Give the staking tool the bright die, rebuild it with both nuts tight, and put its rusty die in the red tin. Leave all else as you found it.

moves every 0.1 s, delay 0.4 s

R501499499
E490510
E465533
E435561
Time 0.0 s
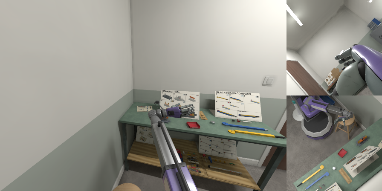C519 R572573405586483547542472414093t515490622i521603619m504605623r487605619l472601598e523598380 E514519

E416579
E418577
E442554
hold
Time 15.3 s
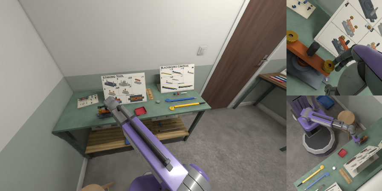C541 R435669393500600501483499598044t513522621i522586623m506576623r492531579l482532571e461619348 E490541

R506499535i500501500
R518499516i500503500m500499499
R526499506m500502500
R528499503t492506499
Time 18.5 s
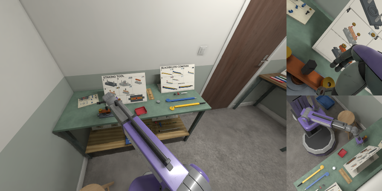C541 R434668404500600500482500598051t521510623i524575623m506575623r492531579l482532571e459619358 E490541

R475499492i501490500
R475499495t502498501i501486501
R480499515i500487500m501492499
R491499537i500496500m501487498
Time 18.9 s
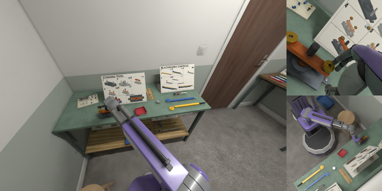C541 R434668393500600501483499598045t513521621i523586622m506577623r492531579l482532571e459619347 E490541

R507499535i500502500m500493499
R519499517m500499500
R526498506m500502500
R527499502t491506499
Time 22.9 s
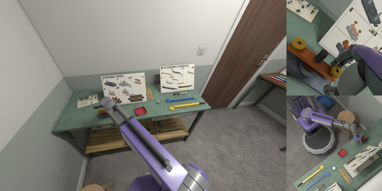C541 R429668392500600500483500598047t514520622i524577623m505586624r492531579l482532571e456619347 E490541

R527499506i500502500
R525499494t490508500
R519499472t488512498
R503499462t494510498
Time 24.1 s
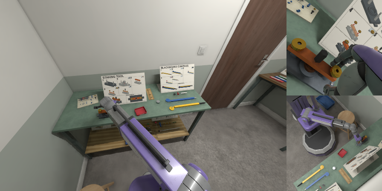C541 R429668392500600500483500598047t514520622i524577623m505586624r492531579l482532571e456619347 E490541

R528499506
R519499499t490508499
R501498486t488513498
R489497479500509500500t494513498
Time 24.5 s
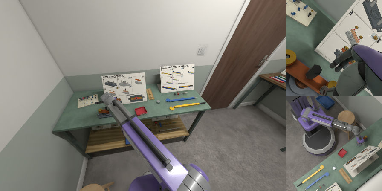C541 R429668403500600500482500598044t522515622i524574623m507574623r492531579l482532571e454618358 E490541

R491498485500526500500
R498498495500539500500t501500500
R501499500500545500500t503497501
R501499500500546500500t503496501
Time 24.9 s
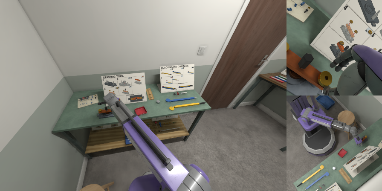C541 R433668399500600500486500599039t512521621i524576623m507575623r492531579l482532571e457618353 E490541

R500499500500546499500
R501499500500546499500
R501499500500546499500
R501499500500537499500
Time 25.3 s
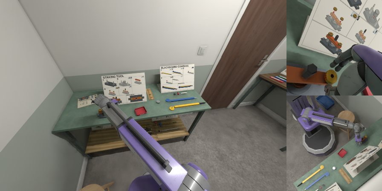C541 R432668398499600500542501591039t514521622i524576623m507575623r492531579l482532571e442618354 E490541

R501498500499520499500
hold
hold
hold
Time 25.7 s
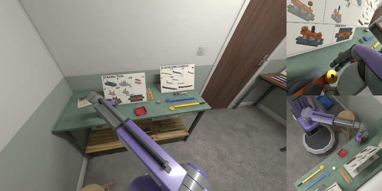C541 R432667398500600501585500552040t515520622i524576623m507575623r492531579l482532571e429618363 E490541

Rt500502500i500499500m500498500
Rt500505500i500495500m500495500
Rt500505500
Rt500505500i500495500m500495500
Rt500504500i500495500m500495500
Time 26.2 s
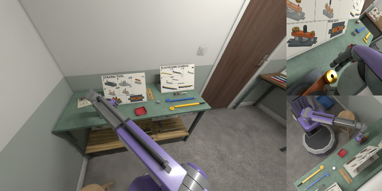C541 R432667398500600500588500547040t515520622i524576623m507575623r492531579l482532571e428618364 E490541

Rt500504500i500495500m500495500
Rt500504500i500495500m500495500
Rt500499500i500495500m499500500
Rt501504499i500498500m500498499r500500499
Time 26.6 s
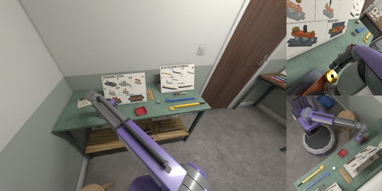C541 R432667398500600500588500547028t515526622i524569623m507569623r492531579l482532571e428618364 E490541

Rt501511497i499496499m500495498r500499497l501500498
R501500499500496500500t501513496m500494498r500499496l502499496
R501500500500477500500r500499496
R501499500500456501500i499494499m500493498r500499496l502499496
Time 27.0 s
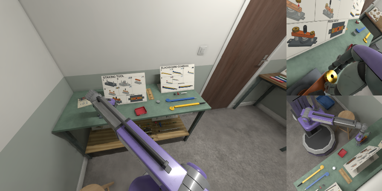C541 R432667398500600500588500547025t515526623i524566623m506567623r492531579l482532571e428618364 E490541

R502499500500443501500t501512497i499493499m500493498r500499496l501499496
R502499500501440501500t501514496m500492498r500499496l501499496
R501499499501439501500t501516495i499493498r500499496l501499496
R501499499501440501500i499493498r500499496l501500497
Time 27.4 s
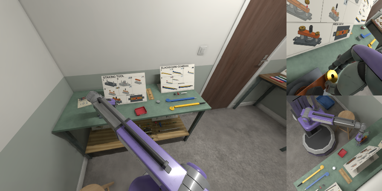C541 R432667398500600499577500564023t515528622i524566623m506566623r492530575l483531567e430618362 E490541

R501498499501440501500r500499496l501500497
R501498500500439501500t500516495i499492498m500492497r500499496
R501498500500439501500r500499496l500501498
R501498500500440502500
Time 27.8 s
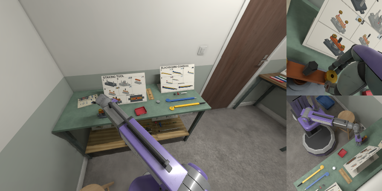C541 R432667398501600499496501600022t516528622i524566623m506566623r492529570l484530561e453618352 E490541

R501498500500440502500
R501497500499443502500r500501498l500501499
R501496501499462502500
R501495500
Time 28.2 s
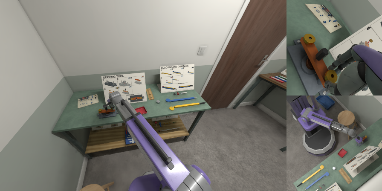C541 R432667398502600500423501564022t515529622i524565623m506566623r492528566l483531558e469618362 E490541

R501495500t499516495r499501498
R501495500499500500500
hold
hold
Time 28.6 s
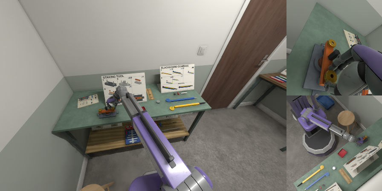C541 R432667398500600501401500516022t516528622i524565623m507565623r492528565l483531556e473618375 E490541

R501497500t499512496i499494499m500494498r500500499
Rt500504499i500498500m500498499
R501498499t500499500i500501500m500501500r500500501
R501499499r499500500
R501500499t500499500i500501500m500501500r500500499
R501501500m500501500r500500499
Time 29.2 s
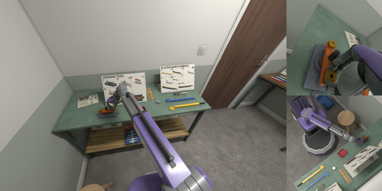C541 R432667398500600500401500516023t516528622i524566623m507566623r492529564l483532556e473617375 E490541

R501501500t500497500i500503500m500503500r500500501l500500501
R501501499500503500500t499494500i500506500m500507500r500500503l500499504
R501501499500523500500t499493500i499508500m500508500l500499507
R501500499500544500500i499505500r500502508l500500505
R501499498501557500500t500498500m500502500r500502507l500501508
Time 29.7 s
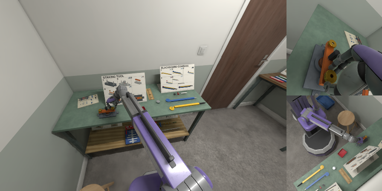C541 R432667398500600500401500516027t516526622i525568623m507568623r492529565l483532556e473618376 E490541

R501498499501560500500r499502506
R500498499501561500500r499501505l500501507
R500498500501560500500l500500504
R500498500502560499500l500501502
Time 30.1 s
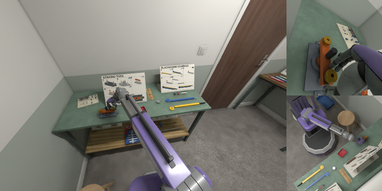C541 R432668398500600499414501552041t515519622i524575623m507576623r492530571l483531562e470618364 E490541

R501498500502556499500l500501502
R501498500502538499500
R501498500501517499500
hold
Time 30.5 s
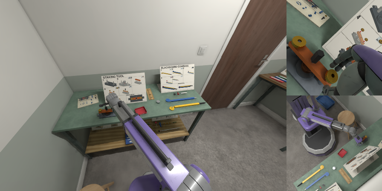C541 R432668398499600498471502596041t515519622i524575623m507576623r491531578l482531569e460618354 E490541

hold
hold
Rt499505500i500496500m500495500
R501499499t499506500i500494500m500494500
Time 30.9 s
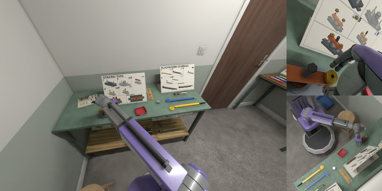C541 R432668398499600500524500597041t516519622i524575623m507576623r491531579l482532570e447618352 E490541

Rt500506500i500494500m500494500
Rt500505500i500494500m500494500
Rt500505500i500494500m500494500
Rt500505500i500494500m500494500
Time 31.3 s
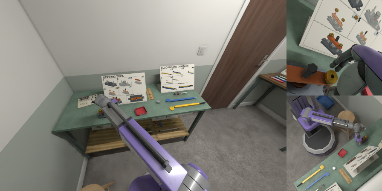C541 R432668398500600500524500597034t515523622i524572623m507572623r491531579l482532570e447618352 E490541

Rt500502499i500498499m500498499
Rt501508497i499496499m499496498r500500498l500500499
Rt501514495i499493498m499493497r501499496l501499497
Rt502517494i499491498m499492497l502499496
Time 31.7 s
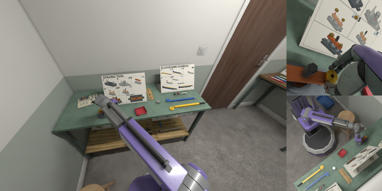C541 R432668398500600500524500597025t515526623i524566623m507566624r491531579l482532570e447618352 E490541

R501499500500488500500t502516495r500499496l502499496
R501499500500466500500t502516495m500492497r500499496l501499496
R501498499500447500500r500499496l501499496
R502498499500441501500t501516495r500499496l501499496
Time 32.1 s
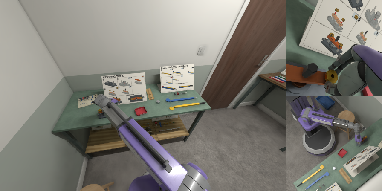C541 R432668398500600500524500597022t515528622i524565623m506565623r492531576l483531567e447618352 E490541

R502498500500439501500r500499496l501500497
R502497500500439501500t501515495r500499496l500500497
R501497501500440501500
R501497500500440502500i498491498r500499496l500500498
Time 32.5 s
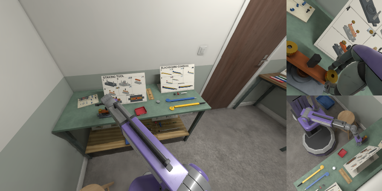C541 R432668398501600500475501597022t515528622i524565623m506565623r492530572l484530563e456618352 E490541

R501496500499452502500
R501495500499473502500r500500496l500501499
R501495500
hold
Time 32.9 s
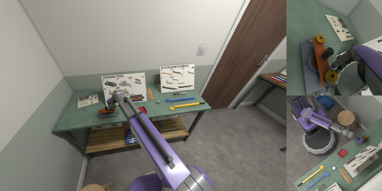C541 R432667398501600501407501538022t515528622i524565623m506565623r492528568l484530559e472618369 E490541

hold
Rr500501497
hold
R501498500500501500500
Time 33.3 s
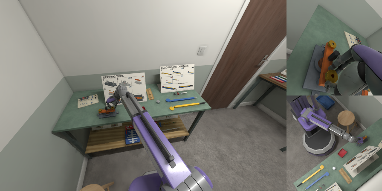C541 R432666398500600500401500515022t515528622i524565623m506565623r492528565l483531557e473617376 E490541

R503494500500503500500
R504489501500506500500
R508490502500512500500
R511495504500519500500
R515500505500526500500
R517502506501530500500
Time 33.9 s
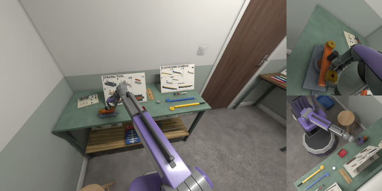C541 R433664398500600500402500519022t515528622i524565623m506565623r492529564l483531557e473616375 E490541

R518504507501532500500
R518504507501534500500
R518504507500534499500
R518504507500533499500t500515496l501500500
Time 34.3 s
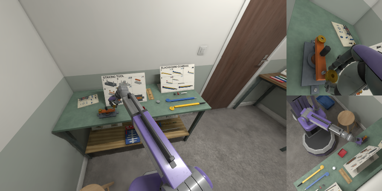C541 R438664401500600499413500549022t515528622i524565623m506565623r492529564l483531557e476615369 E490541

R518505507501531500500
R516505506501528500500
R513506505501524499500
R511508504500520499500
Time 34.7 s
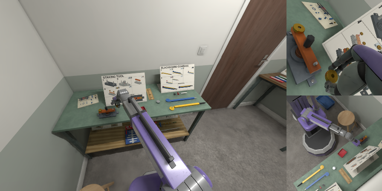C541 R443666403500600499439501579022t515528622i524565623m506565623r492529564l483531557e477617363 E490541

R508516503500514499500
R506523501500508500500
R503527500
R502525500
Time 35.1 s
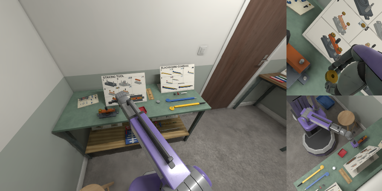C541 R449668406500600500472500596022t514528622i524565623m506565623r492529564l483531556e475619359 E490541

R501520500
R501514499
R501506499
hold
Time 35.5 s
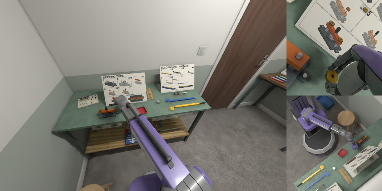C541 R451679407500600500482500598022t514528622i524565623m506565623r492529564l483531556e474628359 E490541

R500499500
hold
hold
Rt501508498i499496499m500496499r500500499
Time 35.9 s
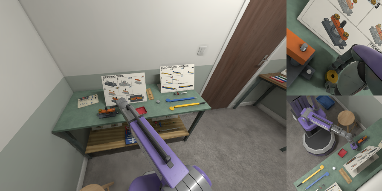C541 R451683407500600500482500598022t514528622i524565623m506565623r492529564l483531556e474631359 E490541

R501498499t501500500i500501500m500499500r500500499l499500500
R501497499t500499500m500501500r499500500l499500500
R501496500r499500500l501500500
R501489500t499500500i500501500m500501500r500500501l501500500
R501480499t500499500m500501500r501500500
R499467498500501499500t500495500i500505500m500505500r500500501l500500501
R496459498t501493500i500508500m500508500r500500505l500500506
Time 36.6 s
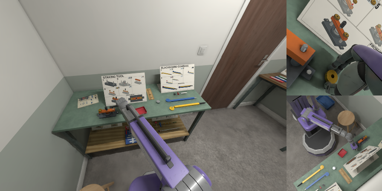C541 R451683407500600500482500598025t514526623i524566623m506567623r492529564l482531556e473631359 E490541

R488456496501500498500i500508500r499501510l500501510
R481459494501500498500l500500506
R470470491501500496500r499501506l500500506
R462483488500500495500t500500499l500500505
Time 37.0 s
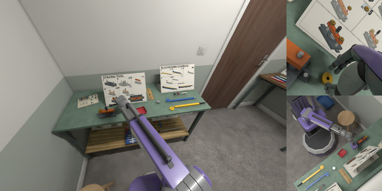C541 R450674406500600500483500598031t514523623i524569623m506570623r492529565l483531556e472621359 E490541

R453493486501500494500r500501503l500501506
R447497484501500493500l500502504
R444499483501499493500r500501501l500501502
R446500484501499494500l500501502
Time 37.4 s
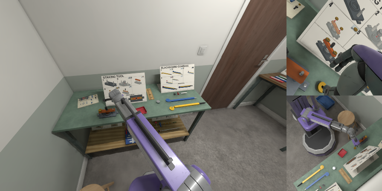C541 R441660404505600501483500598042t515519622i524576623m506575623r492530575l483531565e460611356 E490541

R453504486501500495500
R461508488501500495500
R473515491
R485519495501500498500
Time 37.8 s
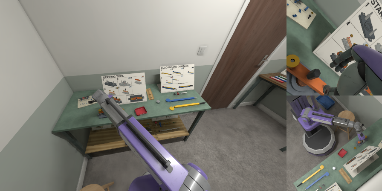C541 R420659398514599502482500598041t515519622i524576623m506575623r492531578l482532570e437611352 E490541

R494520497
R499516499500500500500
R501508500
hold
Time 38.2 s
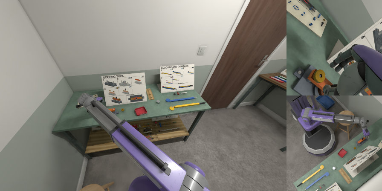C541 R406663394520598504482500598041t515519622i524576623m506575623r491532578l482532570e424616349 E490541

R501499499
hold
hold
R511499490
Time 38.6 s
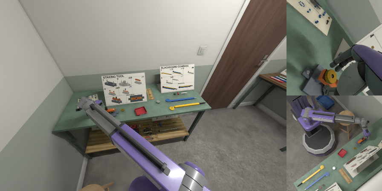C541 R405669393521598504483500598041t515519622i524576623m506575623r491532578l482532570e423619349 E490541

R518499482
R508498484
R490499491i498493500
R478499493i498486500
R475499495i499485499m501499499
R480499515i499486499m502492498
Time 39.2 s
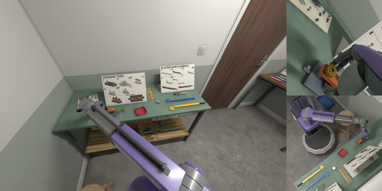C541 R408669390520598504482500598044t515519622i525582623m506575623r491532578l482532570e427620346 E490541

R491499536i500495500m502488498
R506498535i500502501
R518498516i500505501m500499500
R526498506i500504500m499501500
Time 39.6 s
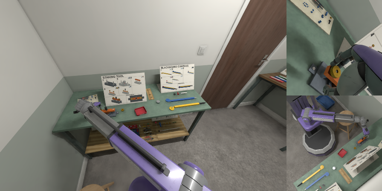C541 R401669388521598504483500599045t515519621i523573623m506584624r491532578l482532570e419620346 E490541

R527499503t492506500
R522500484t489509499
R512500464t490513498
R495499464t498504499
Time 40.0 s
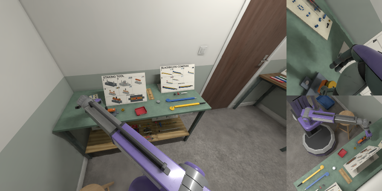C541 R403669398520598503483500599045t524514622i523574623m507574623r491532578l482532570e423619354 E490541

R483498483t501500500
R475499492i501491500
R475499495t502498500i501487500
R480499515t501499500i500488500
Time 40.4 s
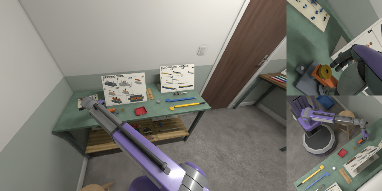C541 R410669392520598504483500598040t514520622i523575623m506575623r491532578l482532570e428619348 E490541

R490499537i500496500m502488499
R506499535i500501500
R518499516i500503500m500499500
R526498506
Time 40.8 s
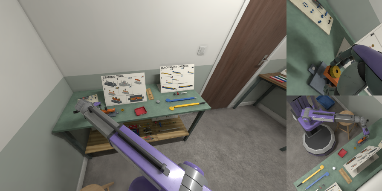C541 R402669388521598504483500599046t514520622i524577623m505585624r491532578l482532570e421619344 E490541

R528499503t492505500
R523499484t489509499m500501500
R512500464t489513498
R495499465t497505499
